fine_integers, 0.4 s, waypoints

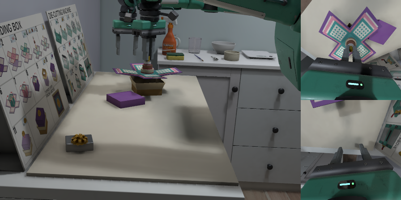R 662 -360 947, 2 0 -100, 93 36 2, 55. L 551 -155 974, 0 0 -100, 63 78 0, 11. Camera 398 1105 1213, 10 -95 -30, -99 -12 4
66207,-35987,94696,17762,25759,181,5530,55124,-15471,97382,10421,29578,-30,1146

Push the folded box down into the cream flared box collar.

66204,-35962,94700,17765,25760,181,5530,55152,-15298,96271,10554,29545,-19,168
